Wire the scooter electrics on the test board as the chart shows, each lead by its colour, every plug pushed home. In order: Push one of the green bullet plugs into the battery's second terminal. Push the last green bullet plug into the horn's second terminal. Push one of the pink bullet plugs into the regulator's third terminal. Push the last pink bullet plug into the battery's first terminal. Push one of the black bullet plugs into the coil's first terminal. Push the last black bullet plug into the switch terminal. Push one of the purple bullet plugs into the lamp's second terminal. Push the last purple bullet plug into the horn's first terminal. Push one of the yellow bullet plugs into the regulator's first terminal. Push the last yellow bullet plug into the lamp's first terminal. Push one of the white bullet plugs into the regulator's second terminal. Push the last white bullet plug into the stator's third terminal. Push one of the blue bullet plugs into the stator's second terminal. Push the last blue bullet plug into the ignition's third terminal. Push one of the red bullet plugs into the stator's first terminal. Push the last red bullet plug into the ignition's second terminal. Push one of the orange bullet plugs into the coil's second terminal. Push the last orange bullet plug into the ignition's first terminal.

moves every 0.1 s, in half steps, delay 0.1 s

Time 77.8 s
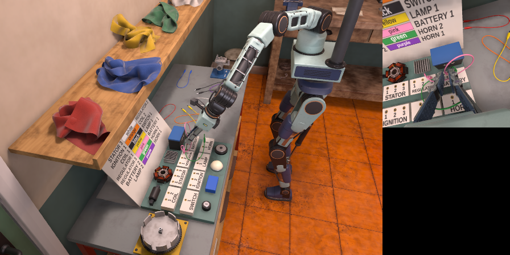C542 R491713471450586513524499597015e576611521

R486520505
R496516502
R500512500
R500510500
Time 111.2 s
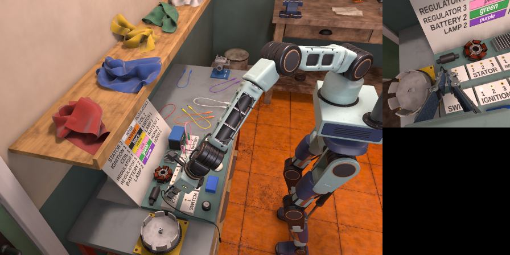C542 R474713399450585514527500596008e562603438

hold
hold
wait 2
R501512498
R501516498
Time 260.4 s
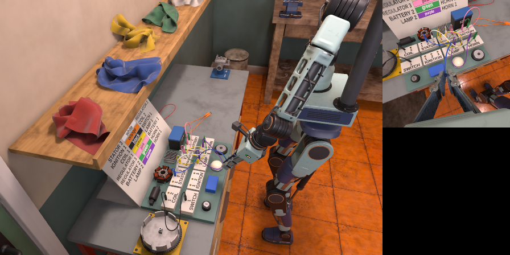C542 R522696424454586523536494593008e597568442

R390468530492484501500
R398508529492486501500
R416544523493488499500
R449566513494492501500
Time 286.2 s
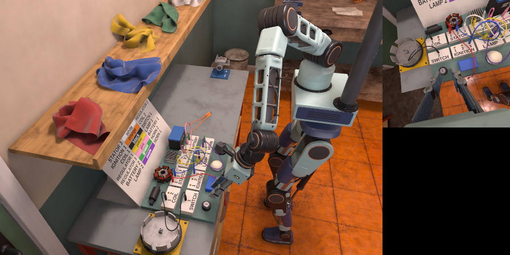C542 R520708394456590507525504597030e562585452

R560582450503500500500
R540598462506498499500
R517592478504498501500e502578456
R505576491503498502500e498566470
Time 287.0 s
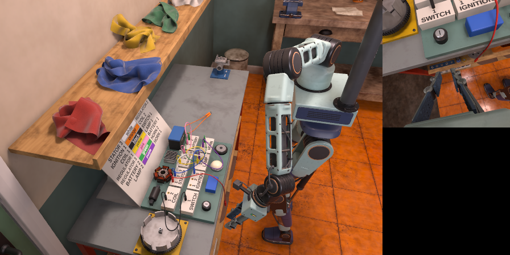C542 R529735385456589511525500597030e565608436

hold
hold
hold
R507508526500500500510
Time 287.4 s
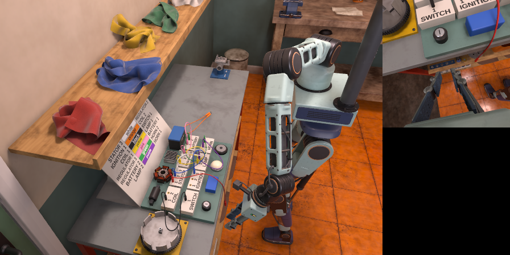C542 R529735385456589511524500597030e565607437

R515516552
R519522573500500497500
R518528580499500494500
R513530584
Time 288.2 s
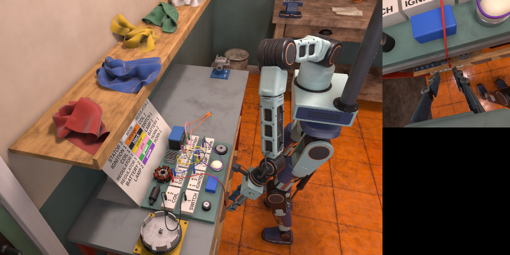C542 R533746413460591510524500597040e560602443

R490512515500500497500e492504507
R494506508e495504503
Re500500500
hold
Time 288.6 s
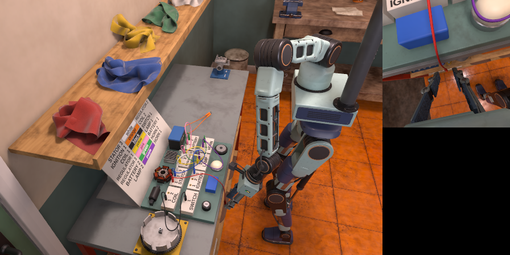C542 R532748415461592509524500597040e559603444

hold
hold
R493508502500500500488
R486514505
R482518506500500503500
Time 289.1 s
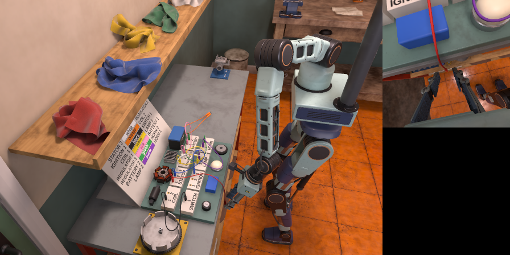C542 R531749416461592510524500597037e558604444

R486516505
R493510502
hold
hold
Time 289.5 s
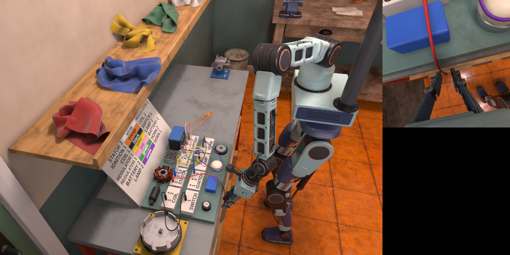C542 R529751416460591510524500597028e558606443

R500500500500500500472
hold
hold
hold
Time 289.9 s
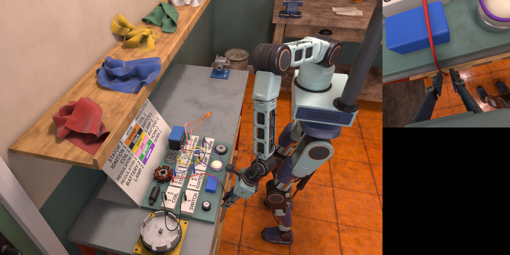C542 R529751417460591510524500597012e558606444

hold
hold
hold
hold
R510480497
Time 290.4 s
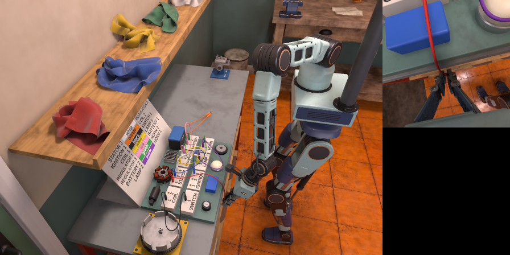C542 R529751417460591510524500597008e558606443

R519456495502498501500
R531432493503496502500
R536418493506492502500
R535400494509488505500
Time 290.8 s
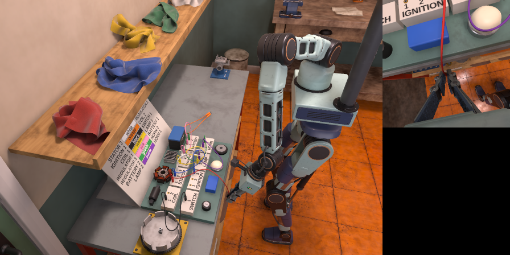C542 R534738415458590509520499598008e563594445

R531388496511486506500
R516382500511486506500
R495384503511488506500
R464392510506494505500e515434555
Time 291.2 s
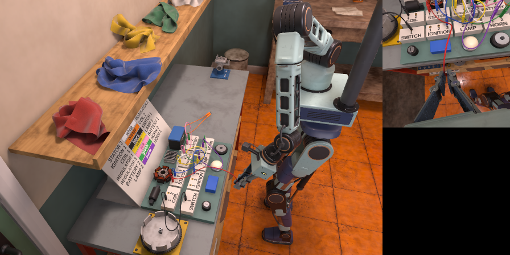C542 R538713415453588510510493599008e571575451

R436404513502500504500
R411422519499506504500
R399438522496510502500
R390454523494514501500
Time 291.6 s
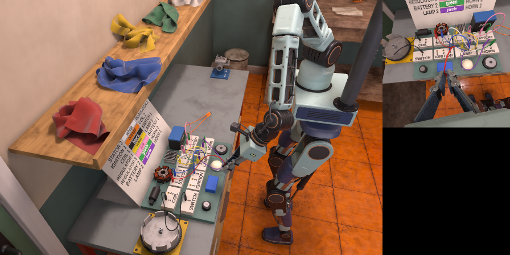C542 R521695418451587511513494599008e571566464

R386472525493516502500
R396512523493514502500
R412548518493510502500
R447568509495506503500e459552488
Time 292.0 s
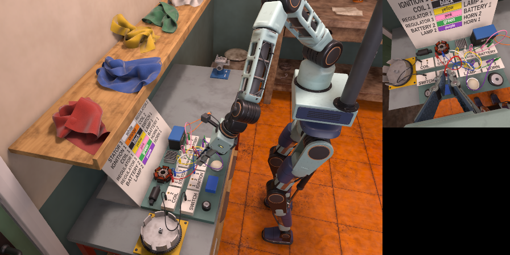C542 R499697423453587512523499597008e562572467

R480568502
R498554499
R501538498
R501520498
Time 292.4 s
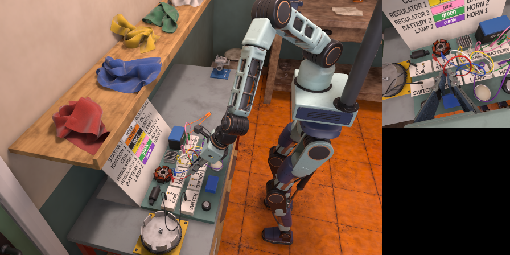C542 R496708423451587512524500597008e558580464

hold
hold
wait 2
R503502500
R505506497
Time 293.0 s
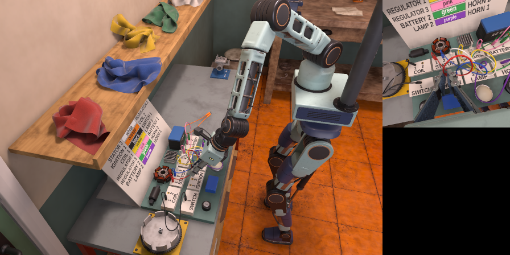C542 R496709423451587512524500597008e557580463

R507508495503500500500
R507508495
R505506497
R500506500
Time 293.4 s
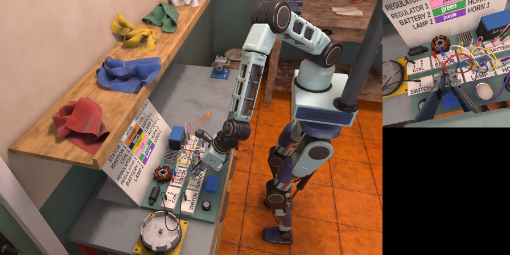C542 R497711422451586513524499597008e557582462

R496506502
R494504501
R494504501
R497504500
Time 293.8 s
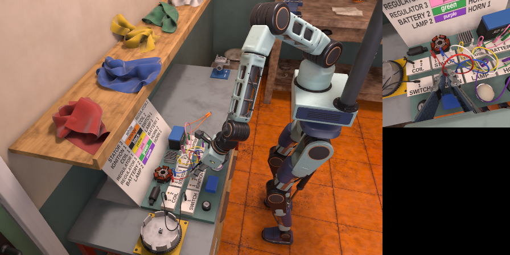C542 R496712423452587513524499597008e557583462

R496506502
R496506502
R496506502
R496504502
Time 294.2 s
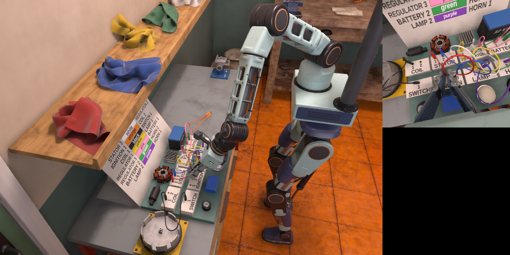C542 R496713423452587513524499597008e556584462

R500500500
hold
hold
hold
hold
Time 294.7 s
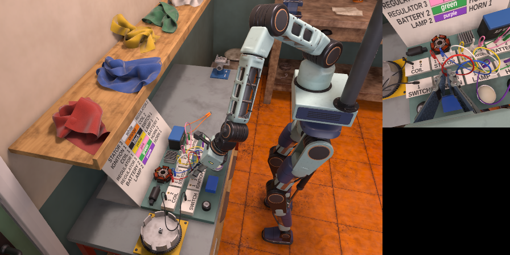C542 R496713423452587513524499597008e556583462

hold
R500502500
R501506498
R503508500
R503510500
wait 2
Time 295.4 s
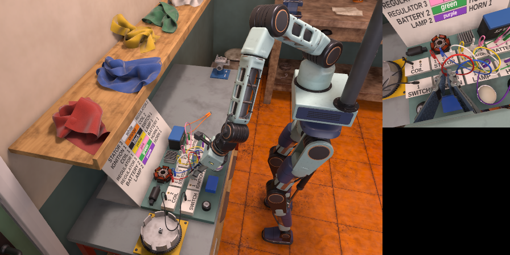C542 R496714423451586513524499597008e556584461

hold
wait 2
R500508500
R500512500
R500516500
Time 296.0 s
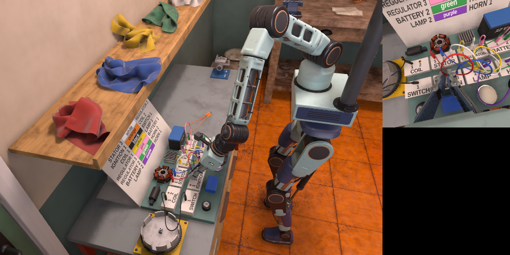C542 R496714423451586513524499597008e556585461

R500520500
R501522498
R503526500
R503526500
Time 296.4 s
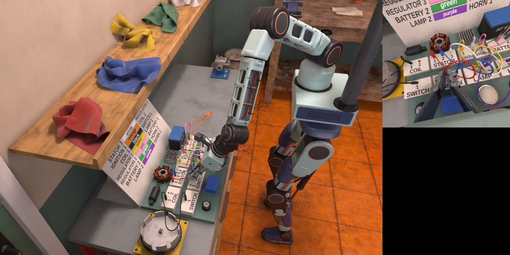C542 R496716423451586513524499597008e556586460

R503528500
hold
hold
R503516500
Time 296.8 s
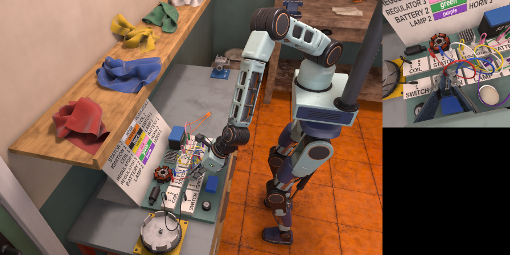C542 R496716423450585513524500597008e556586459

R502506501499500494514
R502504501
R500502500
hold
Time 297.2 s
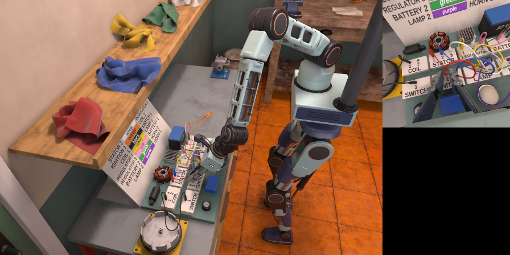C542 R496717423452587513524499597022e556586460

hold
hold
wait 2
R506476499
R510450497
